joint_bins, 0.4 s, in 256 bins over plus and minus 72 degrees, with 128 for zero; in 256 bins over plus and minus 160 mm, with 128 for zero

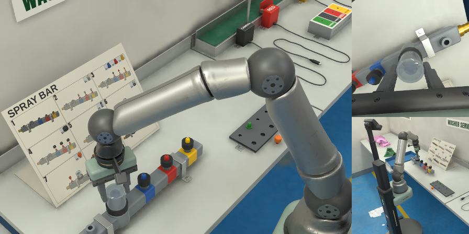R joints -16 24 15 95 -7 62 -114, 501 233 128, 0 -1 -100, 54 84 -1, 49. Torso joints 463. Base. Camera 0 813 1047, 37 -65 -67, -87 -50 0

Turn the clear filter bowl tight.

114 127 110 128 135 128 205 97 127 128 128 128
